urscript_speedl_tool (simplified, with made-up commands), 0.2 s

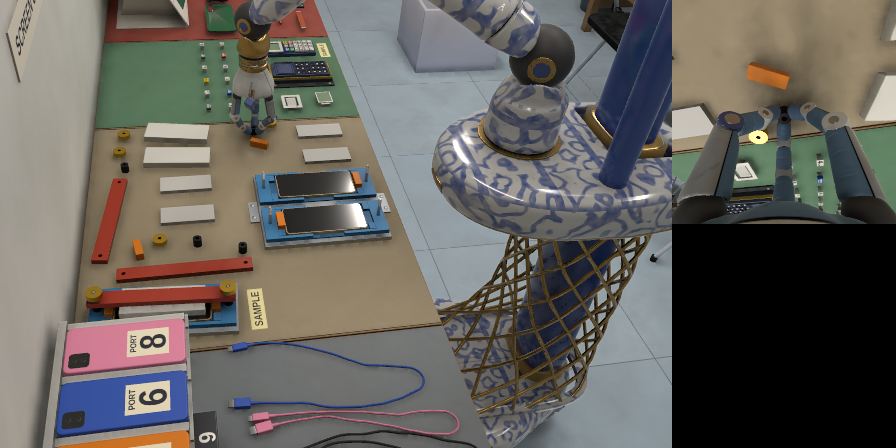R -123 872 1306, 0 100 1, -87 0 49, 10, tips 0 -13 146, 12 7 146, -11 6 146. Base. Camera 892, 4 66 75, 100 -7 0

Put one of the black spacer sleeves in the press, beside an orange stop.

speedl(in_tool([0.003, -0.037, -0.054, 0.00, 0.00, 0.00]), a=5)
rq_move(255)
set_thumb([0.000, 0.000, 0.000])
set_index([0.000, 0.000, 0.000])
set_middle([0.000, 0.000, 0.000])
set_base([0.000, 0.000, 0.00])
